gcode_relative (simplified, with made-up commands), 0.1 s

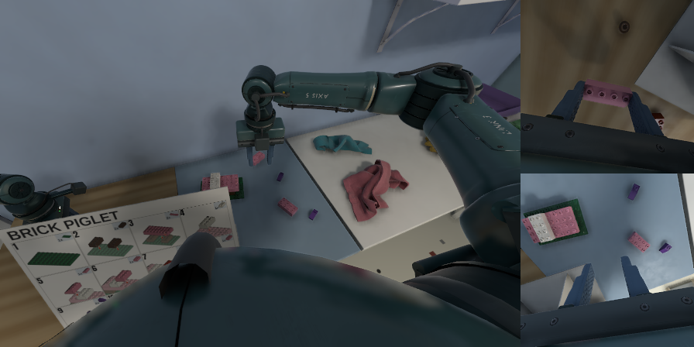R 471 -119 969, 0 0 -100, -14 -99 0, 40. L 466 416 828, 1 -2 -100, -97 -23 0, 62. Base. Head -15 50. Camera 103 -20 1365, 62 -17 -77, -26 -97 0

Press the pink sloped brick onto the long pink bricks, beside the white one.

T2 G91 G1 X4.7 Y-20.8 Z9.1 A0.1 B-0.2 C-1.2 S52.5
